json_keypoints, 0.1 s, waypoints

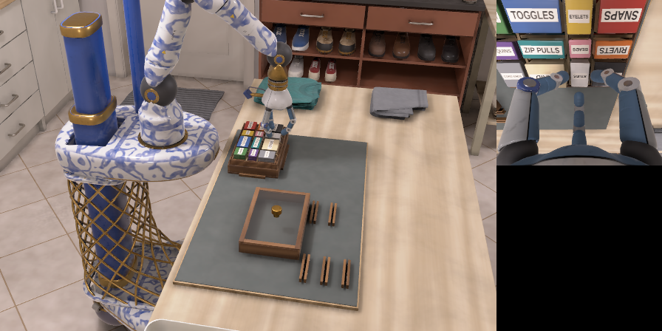R 417 34 92, -2 0 -100, 50 87 -1, 38, tips 0 -27 146, 25 14 146, -23 13 146. Base. Camera 641 -1584 1038, -16 82 -55, 98 19 0
{"arm": {"points": [419.5, 33.2, 211.7, 402.4, 8.5, 92.0, 431.7, 59.0, 91.6], "thumb": [0.0, -26.8, 146.4], "index": [25.0, 14.4, 146.5], "middle": [-22.6, 12.6, 145.9]}, "base": [0.0, 0.0, 0.000]}

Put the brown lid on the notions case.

{"arm": {"points": [421.4, 23.8, 231.2, 406.0, 2.0, 111.4, 431.8, 46.6, 111.0], "thumb": [0.0, -23.5, 145.9], "index": [19.9, 11.4, 145.0], "middle": [-18.1, 10.6, 144.4]}, "base": [0.0, 0.3, 0.000]}
